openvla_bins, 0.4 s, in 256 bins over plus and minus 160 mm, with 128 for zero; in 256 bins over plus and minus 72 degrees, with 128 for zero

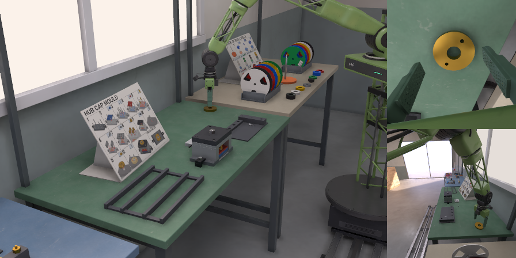R 90 -148 2366, 2 93 37, 7 -37 93, 90. Base. Camera 788, -2 -93 -37

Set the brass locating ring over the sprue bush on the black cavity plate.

129 146 138 128 129 128 222 128 128 128
